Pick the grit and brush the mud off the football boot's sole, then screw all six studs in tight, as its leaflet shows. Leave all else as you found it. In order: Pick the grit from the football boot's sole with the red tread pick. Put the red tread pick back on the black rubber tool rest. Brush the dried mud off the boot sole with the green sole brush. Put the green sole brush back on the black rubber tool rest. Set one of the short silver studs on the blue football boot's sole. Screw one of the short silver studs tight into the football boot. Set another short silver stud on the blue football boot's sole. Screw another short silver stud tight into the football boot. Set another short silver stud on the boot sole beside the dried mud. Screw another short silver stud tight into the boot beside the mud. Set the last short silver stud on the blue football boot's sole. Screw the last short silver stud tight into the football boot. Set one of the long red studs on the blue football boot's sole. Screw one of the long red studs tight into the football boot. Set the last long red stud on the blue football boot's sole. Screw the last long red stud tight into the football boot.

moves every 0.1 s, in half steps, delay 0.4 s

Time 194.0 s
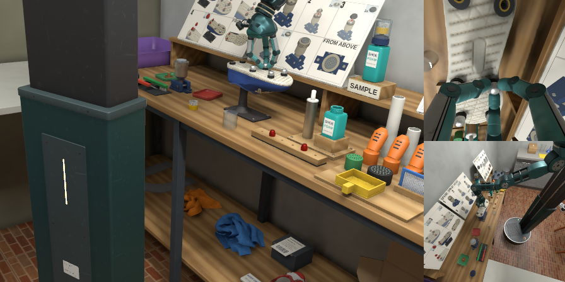C522 R553580617520598503596480517013t500485652i513507652m487508652e518504568

R504498501506620499500
R503498500504620498500
R503498500504618498500
R504498498501618498500
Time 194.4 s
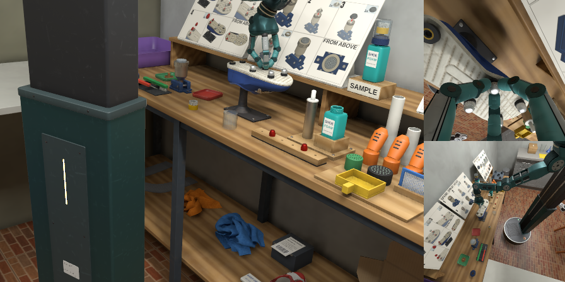C522 R554580617513598488577482439013t500485652i513507652m487507652e517512563

R503498500503610497500
R503498500503572497500
hold
Rt500507497i490493495m511494494
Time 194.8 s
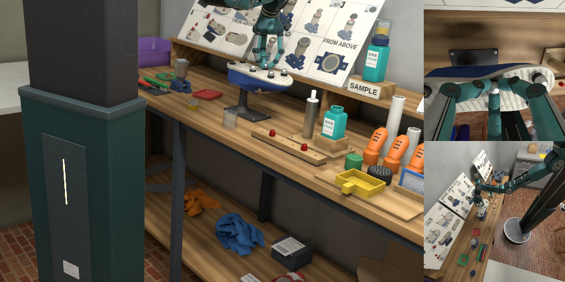C522 R554580618500599484505484401013t500485652i513507652m487507652e512521559

R500498500t500505497i492495496m509496495
Rt500504498i494496497m507497496
Rt500501500i498498499m503499499
Rt500499500i500500499m499500500
